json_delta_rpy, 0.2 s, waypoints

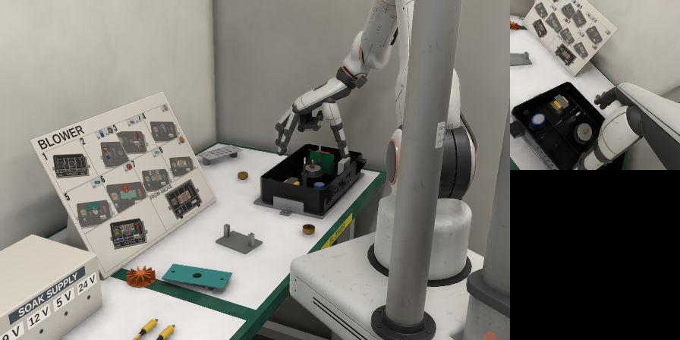R 614 -194 106, -2 0 -100, 71 71 -1, 136, tips 21 -16 175, 34 149 177, 8 147 178, -14 57 94, -30 55 85. Camera -547 705 632, 79 -49 -37, -53 -85 0

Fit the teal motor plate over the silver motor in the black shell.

{"arm": {"position": {"x": -0.3, "y": 1.9, "z": 8.9}, "rotation": {"roll": 0.0, "pitch": 0.1, "yaw": -1.0}, "grip": 0.94, "thumb": {"thumb_x": 0.0, "thumb_y": 7.0, "thumb_z": 1.0}, "index": {"index_x": 0.0, "index_y": -10.0, "index_z": 1.0}, "middle": {"middle_x": 1.0, "middle_y": -11.0, "middle_z": -1.0}, "ring": {"ring_x": -0.1, "ring_y": -0.1, "ring_z": 0.0}, "little": {"little_x": -0.3, "little_y": 0.4, "little_z": -0.4}}}
